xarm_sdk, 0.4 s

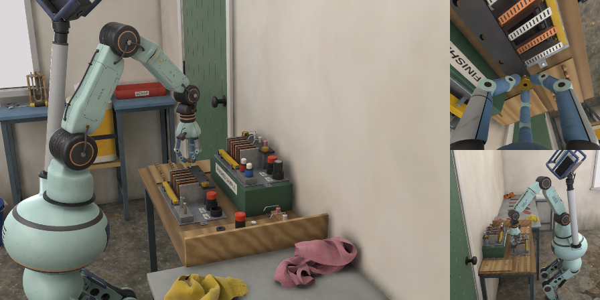R 388 162 105, 1 0 -100, -49 87 -1, 21, tips 0 -17 147, 16 10 146, -17 10 146. Base. Camera -87 -1645 782, 31 89 -33, 94 -33 -1
arm.set_servo_cartesian([388.1, 161.9, 104.8, -179.7, 0.3, -150.4])
arm.set_gripper_position(123)
arm.move_thumb(0.0, -17.0, 146.7)
arm.move_index(15.5, 9.5, 146.4)
arm.move_middle(-16.7, 10.2, 146.3)
base.move(0.0, 0.0, 0.0)

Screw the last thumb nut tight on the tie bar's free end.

arm.set_servo_cartesian([389.4, 162.8, 99.2, -179.7, 0.3, -150.4])
arm.set_gripper_position(33)
arm.move_thumb(0.0, -10.5, 143.8)
arm.move_index(8.3, 4.6, 143.0)
arm.move_middle(-9.3, 5.2, 142.9)
